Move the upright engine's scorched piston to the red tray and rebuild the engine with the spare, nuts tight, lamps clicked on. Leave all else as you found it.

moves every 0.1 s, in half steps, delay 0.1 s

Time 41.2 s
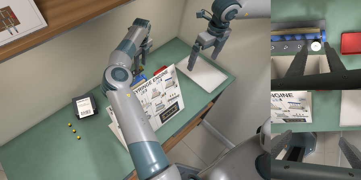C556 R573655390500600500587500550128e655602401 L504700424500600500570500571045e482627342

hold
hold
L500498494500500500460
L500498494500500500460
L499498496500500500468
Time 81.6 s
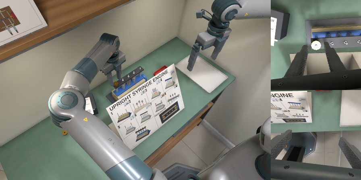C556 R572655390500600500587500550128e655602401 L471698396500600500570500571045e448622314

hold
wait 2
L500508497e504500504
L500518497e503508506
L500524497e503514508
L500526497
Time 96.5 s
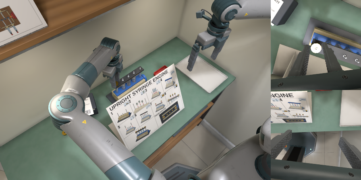C556 R572655390500600500587500550128e655602401 L471703396500600500554500584036e446628314

L501498499500636500500
L500498497500634500500
L500498497500626500500e501510504
L500498497500590500500
hold
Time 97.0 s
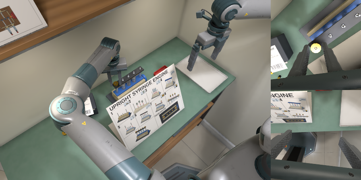C556 R572655390500600500587500550128e655602401 L471703396500600500600500501036e446630314

hold
L501498499500502500465
hold
hold
hold
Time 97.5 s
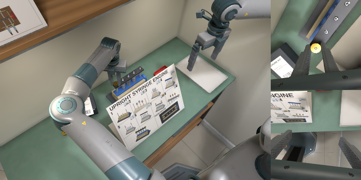C556 R572655390500600500587500550128e655602401 L471703396500600500599500488027e446630314

L500498497500492500500
L500498497500454500500
L500498497500412500500
L500498497500380500500
L500498497500368500500
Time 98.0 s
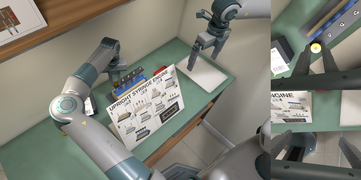C556 R572655390500600500587500550128e655602401 L471703396500600500598500521027e446630314

L500498497500366500500e506488503
L500498497500366500500
L500498497500364500500
L500500497500364500500
L500500497500364500500e507486504
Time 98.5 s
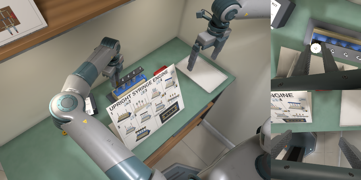C556 R573655390500600500587500550128e655602401 L471703396500600500523500597027e447627314

L500500497500364500500
L500500497500364500500
L499500496500364500500
L499500496500366500500
L499500496500366500500
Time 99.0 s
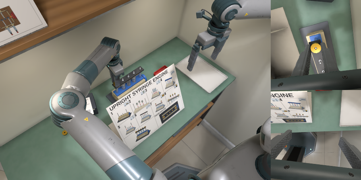C556 R573655390500600500587500550128e655602401 L471703396500600500436500577027e448624314

L500500494500364500500e510482504
L500500494500364500500
L500500494500364500500
L500500494500364500500
L500500494500364500500
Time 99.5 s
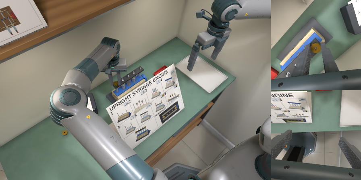C556 R573655390500600500587500550128e655602401 L471703396500600500403500475027e449619314

L501500496500366500500e513480507
L501500496500366500500
L501500496500364500500
L501500496500364500500
L501500496500364500500
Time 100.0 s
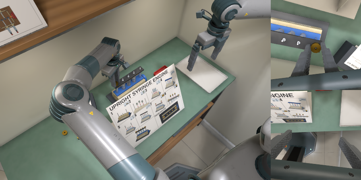C556 R572655390500600500587500550128e655602401 L471703396500600500471500404027e452614315

L501500496501366499500e517478508
L501500496501364499500
L501500496500364500500
L501500496500372500500
L501500496500410500500
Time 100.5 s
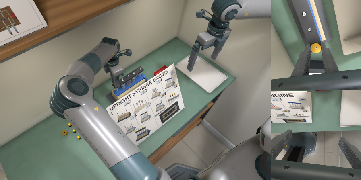C556 R572655390500600500587500550128e655602401 L471703396500600500567500425027e455608316

hold
hold
hold
hold
L500500497500500500510
L501500499500500500508
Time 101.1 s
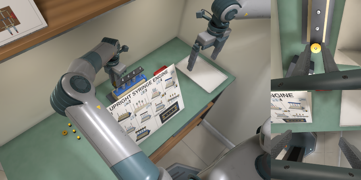C556 R572655390500600500587500550128e655602401 L471703396500600500580500440027e456607316

L501500499
hold
L500498497500508500500
L500498497500546500500
L500498497500590500500
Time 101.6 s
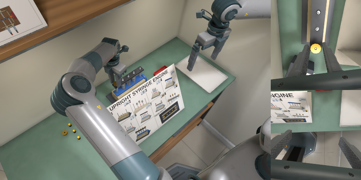C556 R573655390500600500587500550128e655602401 L471703396500600500579500438035e456607316

L500498497500622500500
L500498497500632500500
L500498497500634500500e489528500
L500498497500634500500
L500498497500636500500
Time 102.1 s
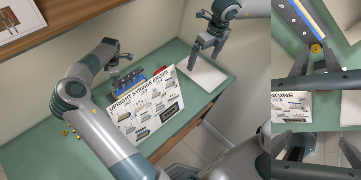C556 R572655390500600500587500550128e655602401 L471703396500600500499500400035e452613315

L500498497501636501500
L500500497500636500500
L500498497500636500500
L500500497500634500500e494524503
L501498499501634499500
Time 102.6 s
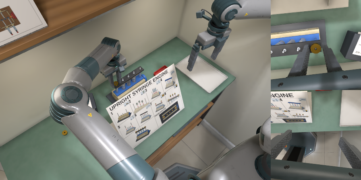C556 R572655390500600500587500550128e655602401 L471703396500600500414500449035e450618315

L500498497500634500500
L500498497500636500500
L500498497500636500500
L500498497500636500500e497522506
L500500497500636500500
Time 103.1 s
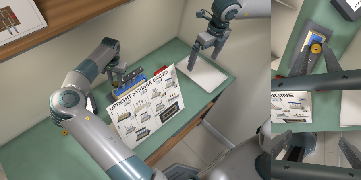C556 R572655390500600500587500550128e655602401 L471703396500600500412500548035e448623314

L501498499500636500500
L501498499500634500500
L500498497500634500500e501514507
L500498497500634500500
L500498497500636500500
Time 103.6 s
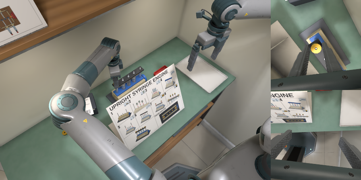C556 R572655390500600500587500550128e655602401 L471703396500600500485500599035e447626314

L500498497500636500500
L500498497500636500500
L500498497500636500500
L500498497501634501500e503510508
L500498497501634501500
